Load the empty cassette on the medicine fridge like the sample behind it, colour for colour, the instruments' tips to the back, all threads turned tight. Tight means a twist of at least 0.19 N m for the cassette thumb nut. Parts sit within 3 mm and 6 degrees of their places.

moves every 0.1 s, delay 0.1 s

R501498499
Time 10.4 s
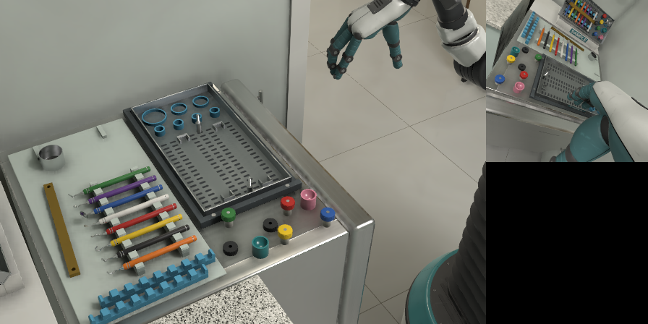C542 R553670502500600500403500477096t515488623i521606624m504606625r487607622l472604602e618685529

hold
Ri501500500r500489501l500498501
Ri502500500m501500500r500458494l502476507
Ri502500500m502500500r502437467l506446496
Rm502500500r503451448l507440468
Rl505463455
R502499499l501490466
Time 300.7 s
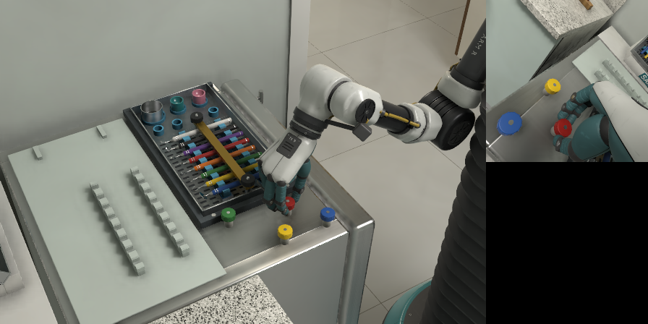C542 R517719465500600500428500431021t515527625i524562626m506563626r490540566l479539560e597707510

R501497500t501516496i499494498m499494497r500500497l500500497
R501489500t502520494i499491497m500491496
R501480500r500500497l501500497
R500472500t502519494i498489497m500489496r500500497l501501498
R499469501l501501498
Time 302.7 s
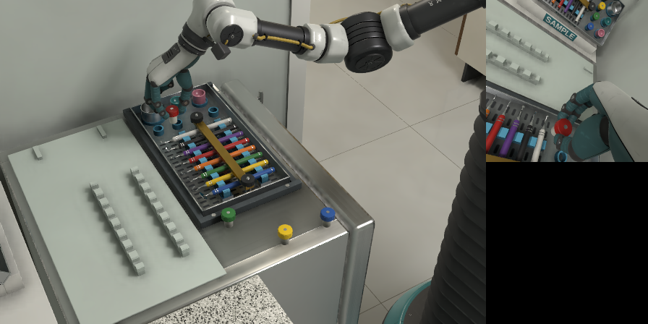C542 R456703519500600499404500472017t515529624i524561626m506562625r490542556l478542551e556674534

R481520517501504501500
R492522507501502501500
R499517501
R503510498
hold
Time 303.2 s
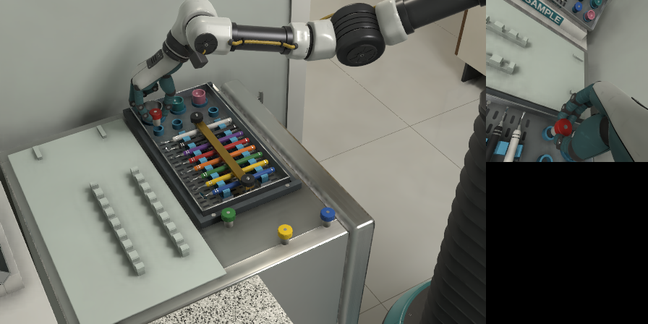C542 R450712524499600500403499476017t515529624i524561626m506562625r490542556l478542551e554671531

hold
hold
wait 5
R503498500
hold
R503499501500501501500
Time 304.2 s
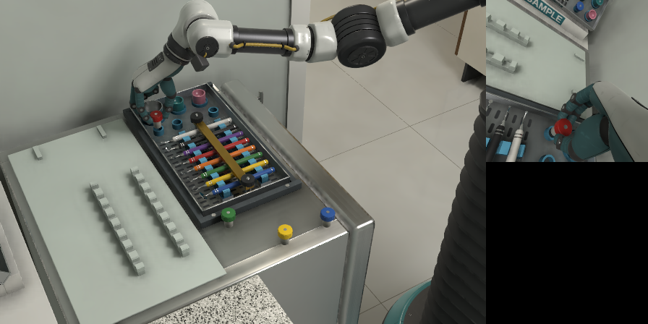C542 R450713524499600500403499476017t515529624i524561626m506562625r490542556l478542551e554672531

hold
hold
hold
R502498499499499500500
R501498499
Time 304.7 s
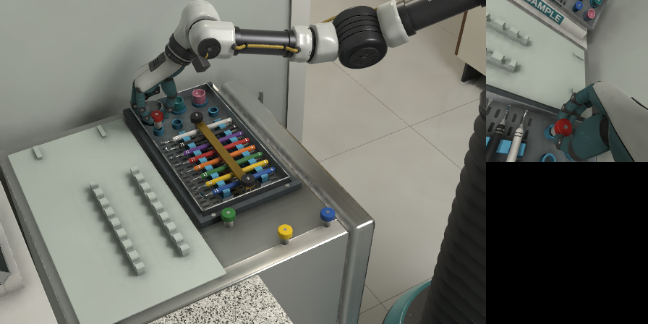C542 R450713524498600500403498476017t515529624i524561626m506562625r490542556l478542551e554672532

hold
hold
hold
R503500500
R503503500500500501500
R502504500
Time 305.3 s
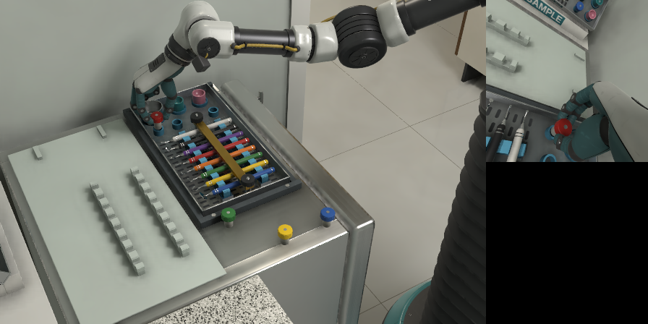C542 R450714524498600499403498476017t515529624i524561626m506562625r490542556l478542551e555672532

R502503500
hold
hold
hold
R502500500
R502503500
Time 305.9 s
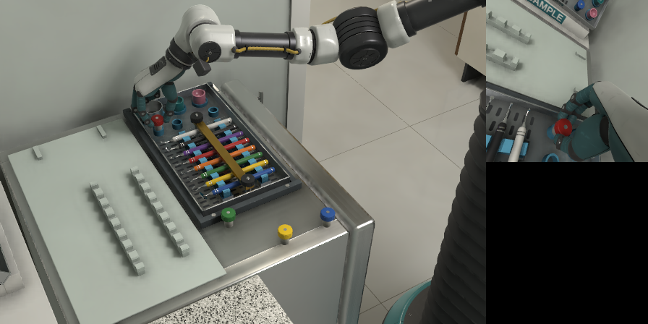C542 R450715524498600499403497476017t515529624i524561626m506562625r490542556l478542551e555673532

R502503500
R502501499t501515496i499492497m500493497r500501499
Rt500505499i500497499m500497499r500501500
Rt500499500i500501500m500501500r500499500
Rt500497500i500504500m500503500r500499500
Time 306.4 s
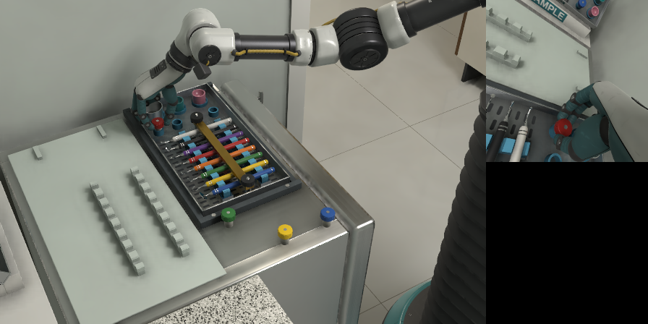C542 R450717524498600499403497476019t515528625i524562626m506562625r490543556l478542551e555673532

Rt500496500i499505500m500505500
R502498500t500494500i499508500m500508500r500500503l501498502
Rt500498500i500505500m500505500r500499504l500499503
Rr500499507l501498505
Rl500499503
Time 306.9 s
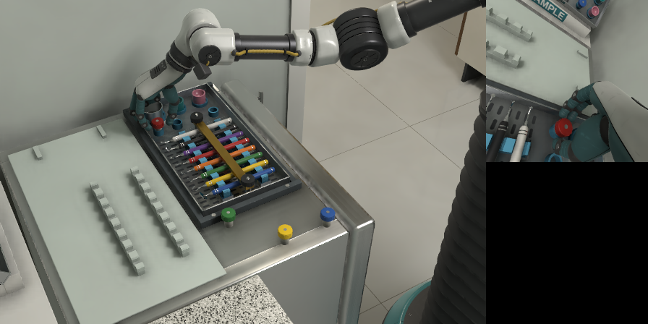C542 R450717524498600499403498476031t515523625i523568625m506570626r490541560l478541554e555673532

Ri500502500r500500504
R502496500l500500502
R502489500r500500502
R503481499t500497500i500504500m500503500
R506475494500499500500l501500502
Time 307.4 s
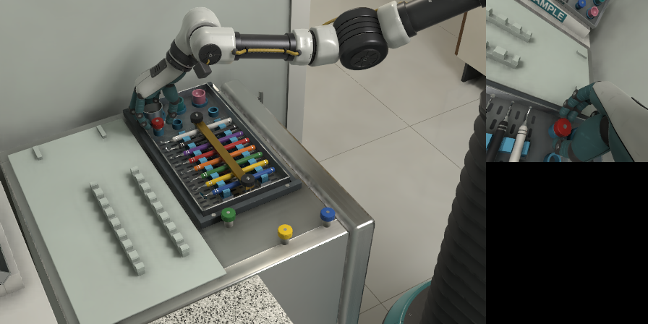C542 R450715524498600499403498476032t515523625i523570625m506570626r490540565l478540558e555673533

R511476488501497500500i500502500
R519483478501494500500
R527493468500491500500
R534498459500488500500
R538499454500486499500
